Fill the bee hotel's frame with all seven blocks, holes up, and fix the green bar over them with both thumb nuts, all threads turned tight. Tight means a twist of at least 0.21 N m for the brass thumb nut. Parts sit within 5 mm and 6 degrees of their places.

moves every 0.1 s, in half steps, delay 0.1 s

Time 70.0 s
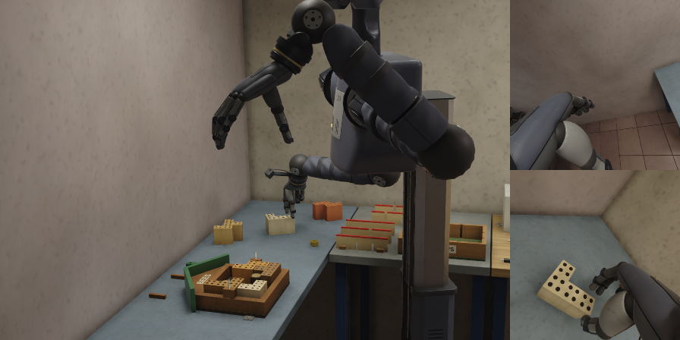C514 R521681817500600500482500598039t515519624i523574625m507573626r490541566l478539560e592627746 L502557536500600500600500509096t515512623i521394624m504394625r487393622l472396602e582563529

R500514500t500504500i501495500m500494500
Rt500504500i500495500m500494500
Rt500504500i500495500m500494500
R500500500t500501500i500499500m500499500
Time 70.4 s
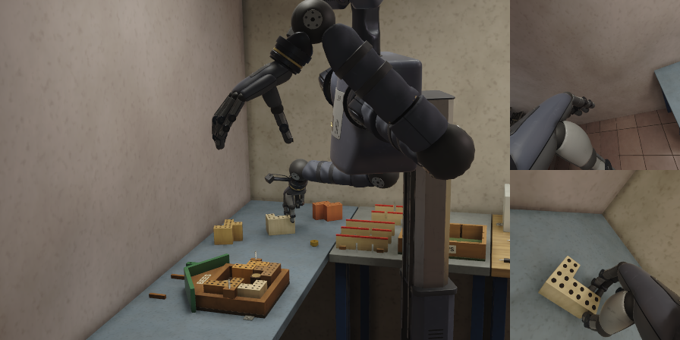C514 R521684817500600500482500598029t515523625i524568626m507567626r490541566l478539560e591628745 L502557536500600500600500509096t515512623i521394624m504394625r487393622l472396602e582563529

Rt501510498i499496499m500496498r500500499l500500499
Rt502520494i499492497m499492496r500500497l501500497
Rt502526492i498488497m499488495
R500496500r500500497
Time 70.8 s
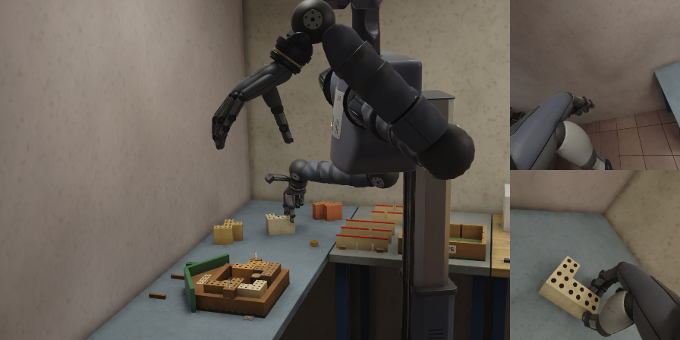C514 R521684817500600500482500598027t515525624i524566625m506566625r490541565l478539559e591628745 L502557536500600500600500509096t515512623i521394624m504394625r487393622l472396602e582563529

R500472500i498488496m500487495r500500497l501500497
R500446500500496500500
R499430498500476500500r500500497
R496424493500456500500r500500497l500500498e560448545
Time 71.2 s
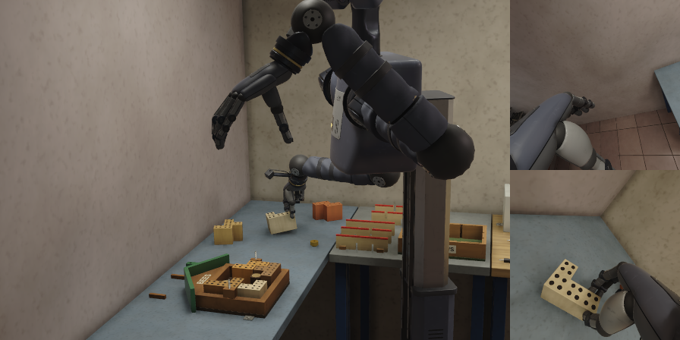C514 R521678817500600500481500598026t515525624i523566625m507566625r490540561l479539555e592627746 L502556536500600500600500509096t515512623i521394624m504394625r487393622l472396602e582563529

R493428483499444503500
R490436472499440503500t502525492r500501497l500500498
R484446461498440501500
R478458450498440501500
